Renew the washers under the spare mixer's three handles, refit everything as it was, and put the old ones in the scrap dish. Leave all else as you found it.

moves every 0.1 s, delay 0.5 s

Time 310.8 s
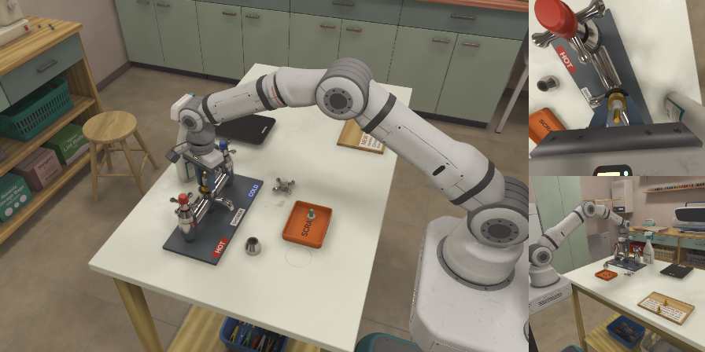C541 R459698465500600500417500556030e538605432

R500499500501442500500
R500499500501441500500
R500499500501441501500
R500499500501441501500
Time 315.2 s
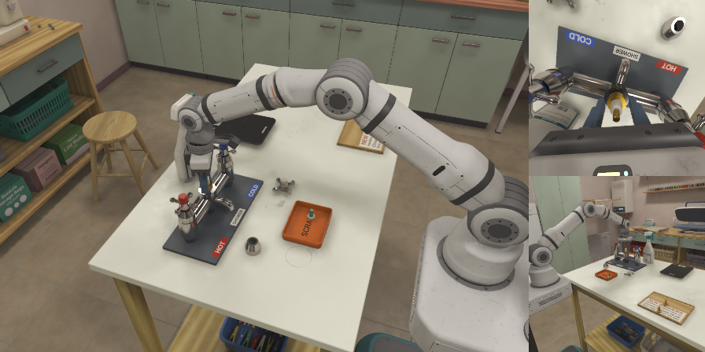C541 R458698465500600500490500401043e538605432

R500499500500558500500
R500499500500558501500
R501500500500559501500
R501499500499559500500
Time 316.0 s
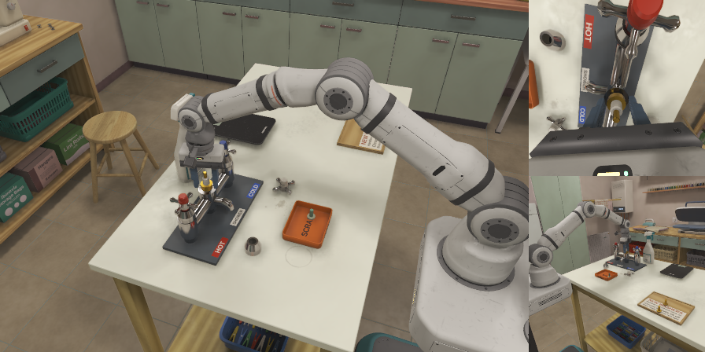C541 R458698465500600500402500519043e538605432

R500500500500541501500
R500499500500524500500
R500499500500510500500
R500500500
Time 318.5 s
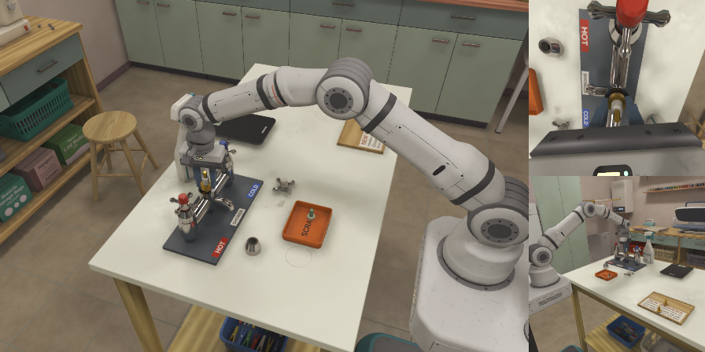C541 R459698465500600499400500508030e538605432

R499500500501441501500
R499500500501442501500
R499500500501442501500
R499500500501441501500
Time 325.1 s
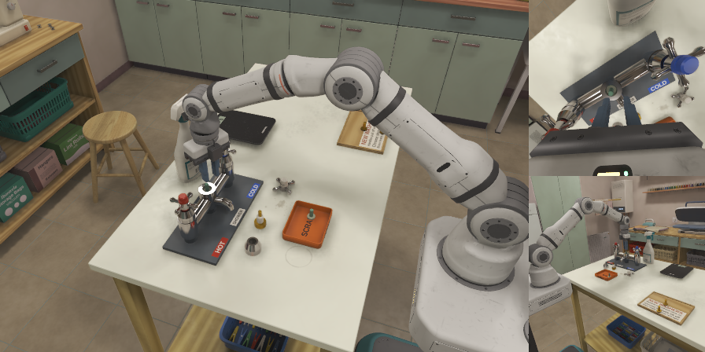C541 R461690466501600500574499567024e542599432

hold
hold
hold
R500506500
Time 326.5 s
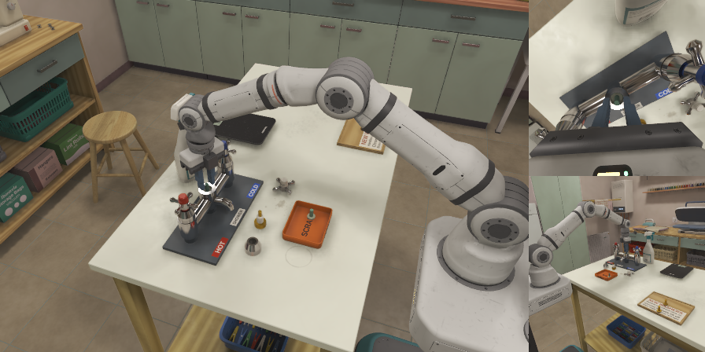C541 R458698465500600499573500568024e538605432

hold
hold
hold
hold
hold
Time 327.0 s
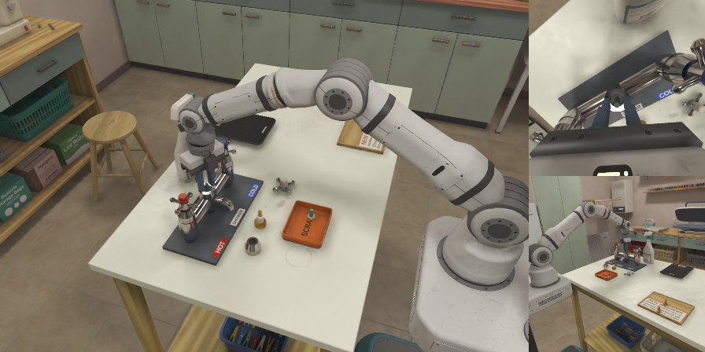C541 R458699465500600499573500568024e538605433

hold
R500493500
R501486500
R502476499500502501500
R507468498501503501500
R519468496501504500500
R532477493500505499500
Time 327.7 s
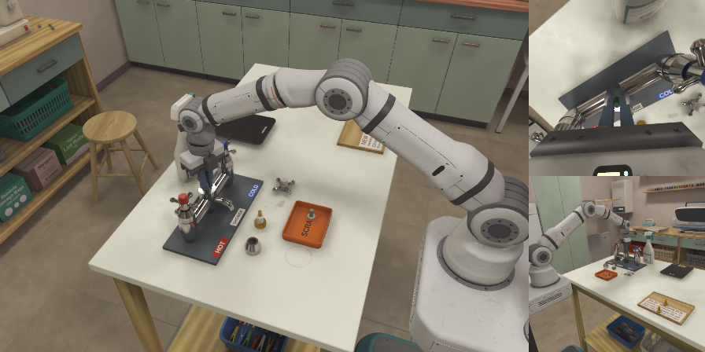C541 R458699465500600499573500568009e538605433

R542491491499507500500
R549501490499507500500
R552510489500506500500
R551514489500505499500
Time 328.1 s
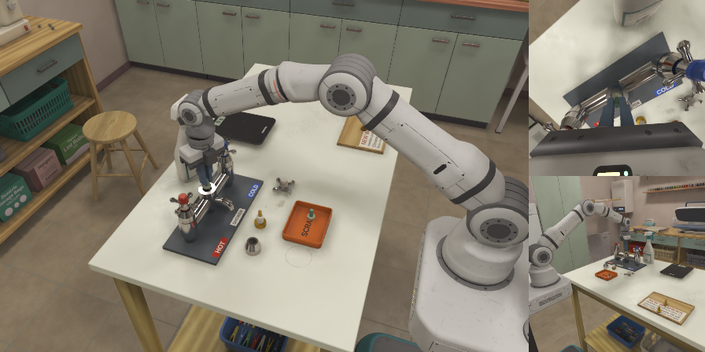C541 R459691465500600500575500566009e540601432

R550517489500505499500
R550517490500505499500
R550516489500505500500
R550516489500504500500
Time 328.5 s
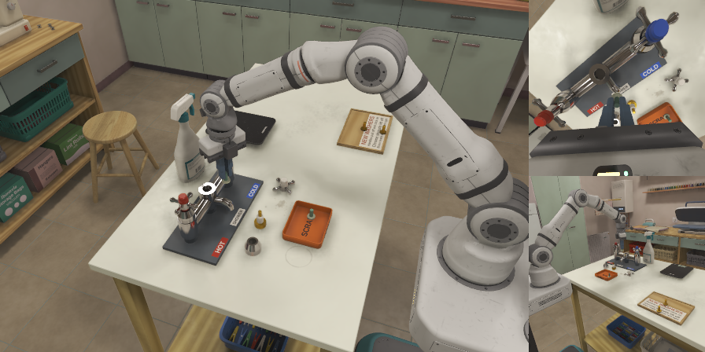C541 R475686461499600500580501559009e552587428

R550516489500504500500
R549516490500505499500
R545516491500505499500
R538515492500504500500
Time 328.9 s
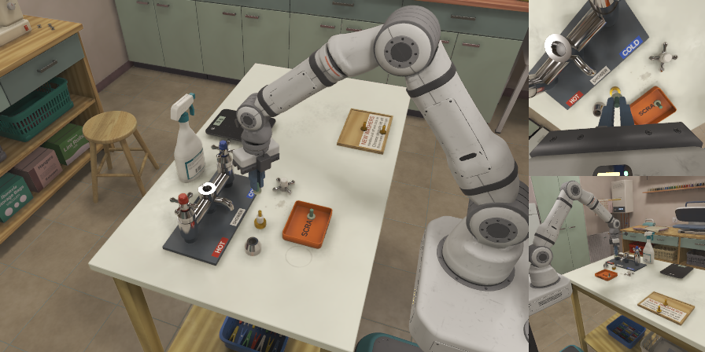C541 R496693457500600500585500553009e562577426

R524514495500503500500
R512512497
R504508499
hold
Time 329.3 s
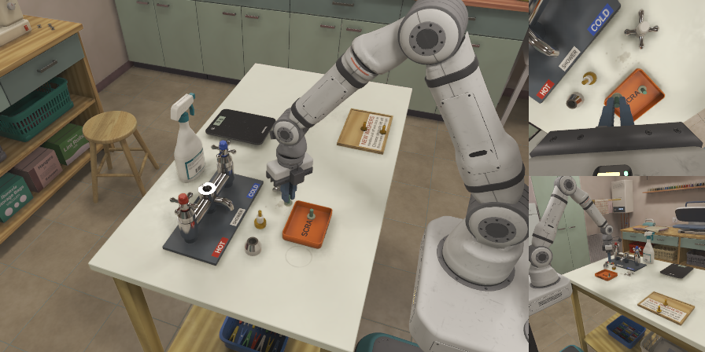C541 R517700452500600500588500548009e571571424

hold
hold
R500500500
hold
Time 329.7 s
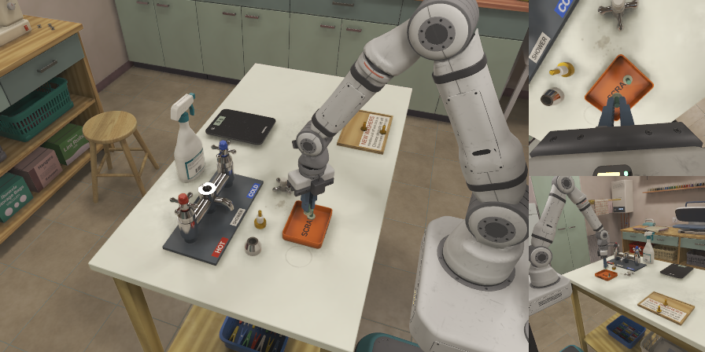C541 R528706450500600500590500544009e573570424

hold
R500509500
R500519500
R500524500
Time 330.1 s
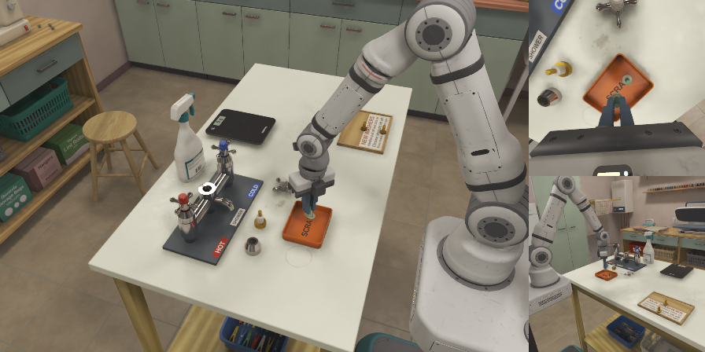C541 R528707450500600500590500544009e573571425

R500523500
R500519500
R500513500
R500506500
hold
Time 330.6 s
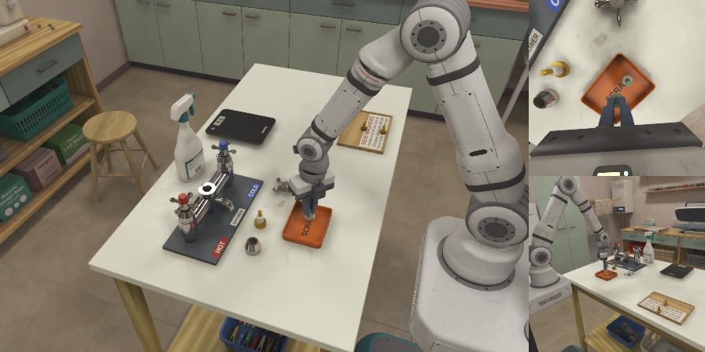C541 R528710450500600500590500544009e570572426

hold
hold
hold
R500501500500500500515
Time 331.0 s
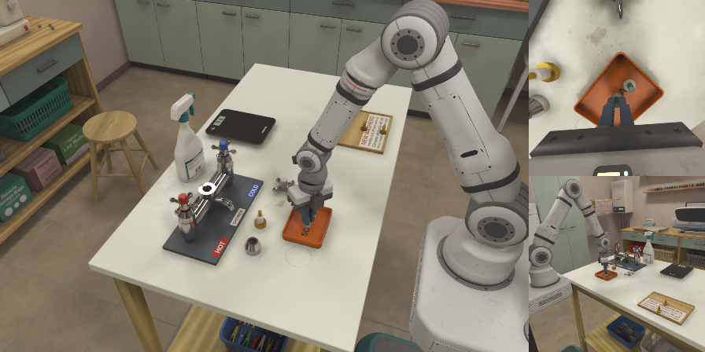C541 R528718450500600500590500544009e565577429

hold
hold
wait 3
R500494500500501500500
R500484500
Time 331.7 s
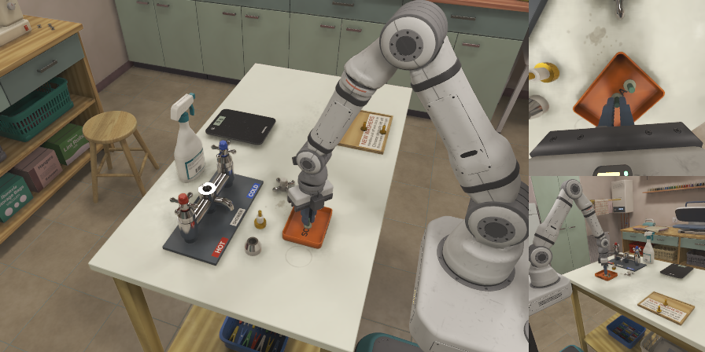C541 R528719450500600500590500544010e564577429

R503473506500503500500
R509464516500506500500
R515465529499509500500
R521475541499511500500
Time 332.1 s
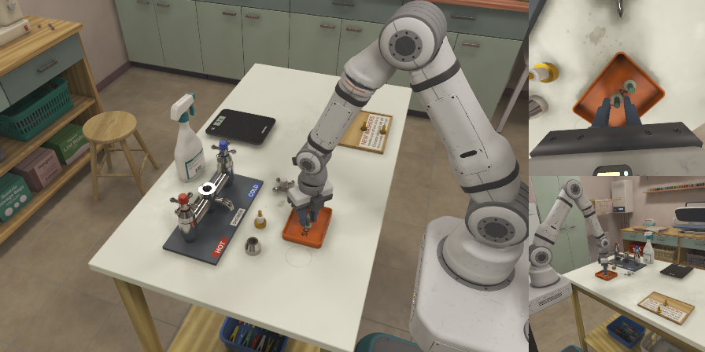C541 R528719450500600500590500544024e564577429

R525488549500511499500
R526497552501509499500
R527501553501508499500
R527503553500508500500
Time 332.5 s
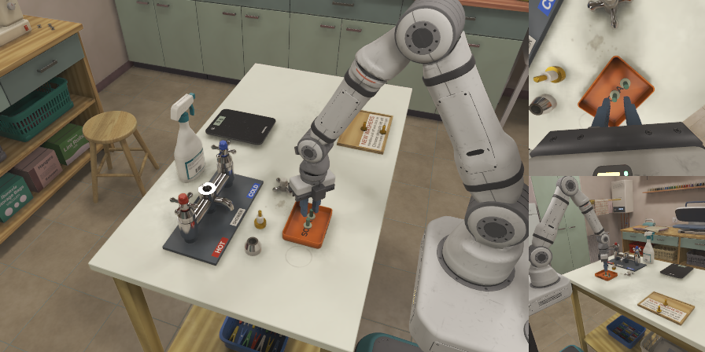C541 R530709452500600500592500539024e572572427

R527504553500509500500
R527504552500509500500
R527504552501508499500
R527504552501508499500
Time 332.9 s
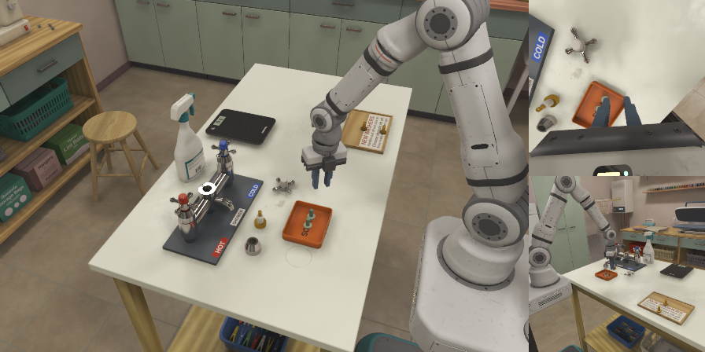C541 R539702471500600499597500525024e581570433

R527504553501508500500
R527503553501508500500
R527503552500508500500
R526504552500508499500
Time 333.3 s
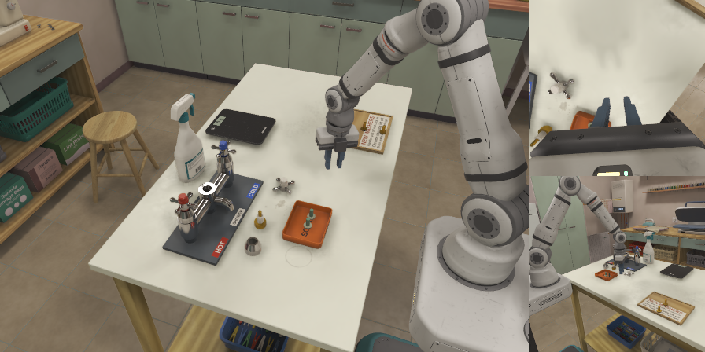C541 R550704493499600499599501513024e585573445

R526504552501508499500
R527504552501508500500
R527503552501508500500
R527503552500508500500
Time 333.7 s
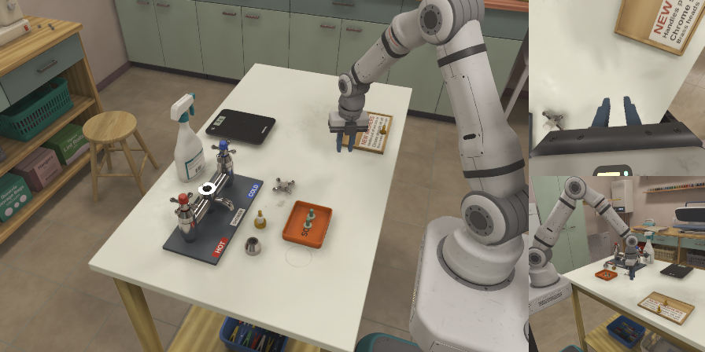C541 R562705514500600499600500502024e590579457

R525503550500508500500
R523504546501508500500
R519503537501506499500
R514502526501504499500
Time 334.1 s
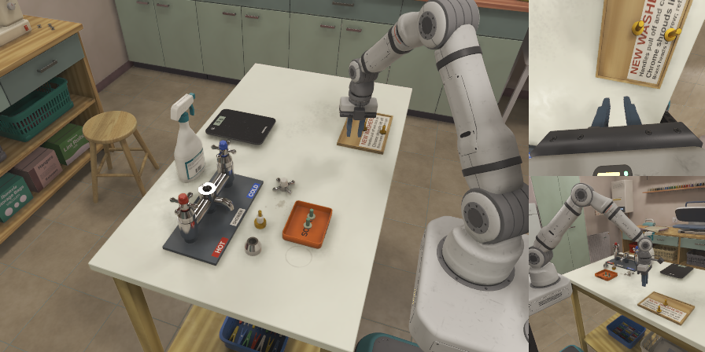C541 R573707536500600499600500490024e595588469

R508500515500503500500
R503500506
hold
hold
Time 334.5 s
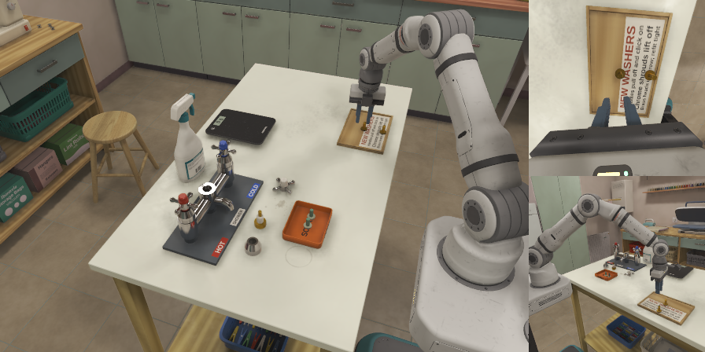C541 R583708556500600499598500479024e600600480

hold
R500499500
hold
hold
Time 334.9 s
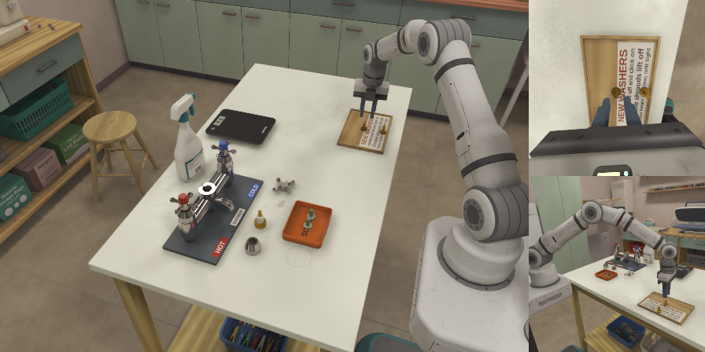C541 R587708564500600499597500474024e602605484

hold
R500506500501499500500
R499513500
R499518500
R499518500
R500515500
R500511500
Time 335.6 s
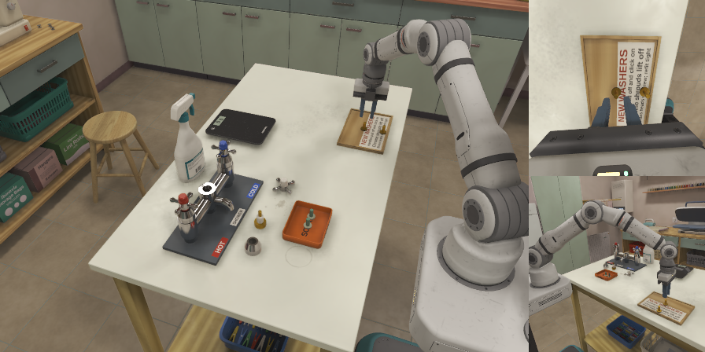C541 R587708564500600499597500474024e602605484

R500505500
hold
hold
R500500500500500500483
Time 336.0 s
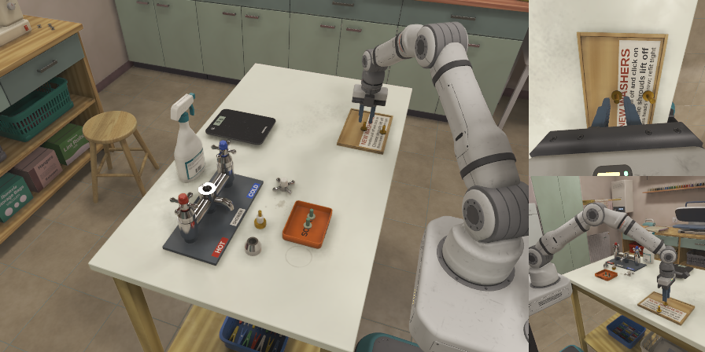C541 R587715564500600500597500475024e601608486

hold
hold
hold
hold
hold
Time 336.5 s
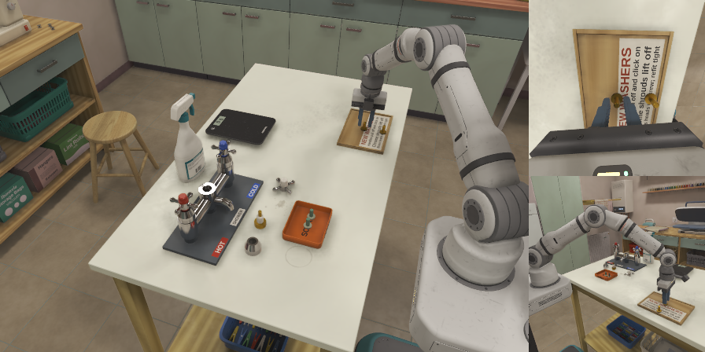C541 R587718564500600500597500475024e601610487

R500499500500500500497
hold
hold
hold
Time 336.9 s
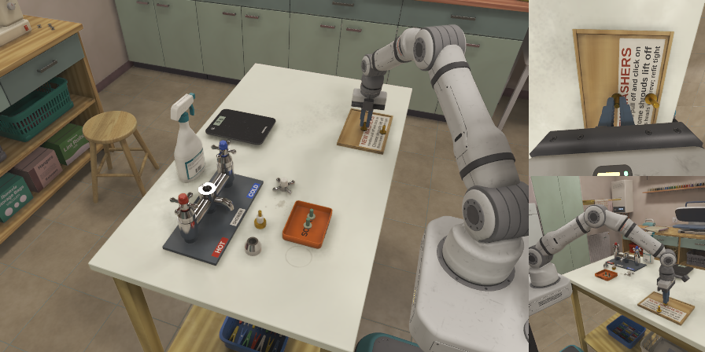C541 R587718564500600500597500475009e601610487

R499492499
R497484496500498500500
R487481485500495500500
R475485473500493500500
R465489464500491500500
R462492460500491500500
R462492459500491500500
R461492458499490500500
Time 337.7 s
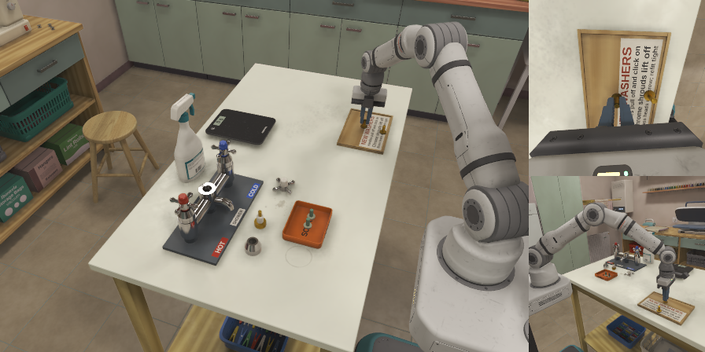C541 R586714563500600500597500477009e601608485

R461492458499490500500
R461493458500490500500
R461492459500491500500
R460492459499491500500
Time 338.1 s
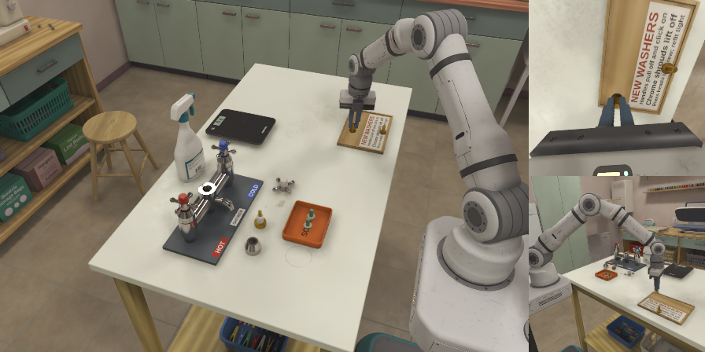C541 R572709548500600500599500489009e595597477

R459492461499490501500
R458493462500490501500
R457492463500490500500
R457493463499491500500
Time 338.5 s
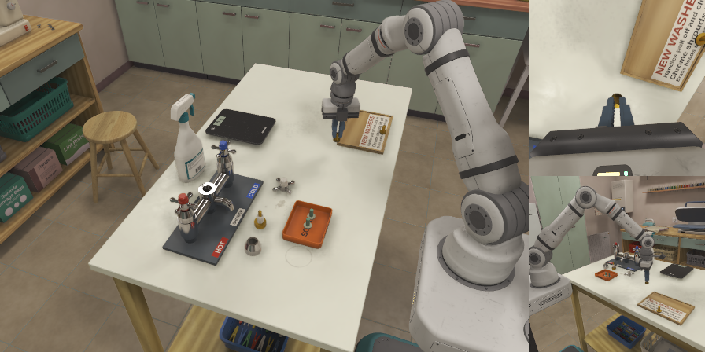C541 R556706531501600501600499503009e587589467

R455492464499491500500
R455492465500490501500
R454492466500490501500
R453493468500490500500
